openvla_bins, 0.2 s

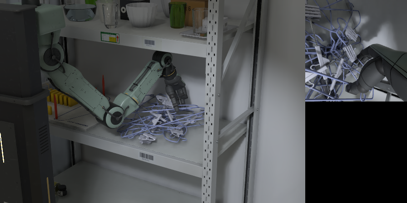R 122 29 2234, 29 96 0, 26 -8 96, 73, tips 20 9 149, 30 103 150, 8 98 150, -13 51 68. Base. Camera 901, -1 -94 -35

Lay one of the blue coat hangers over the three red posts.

120 125 135 126 139 128 128 128 128 128 128 128 128 128 128 128 128 128 128 128 128 128
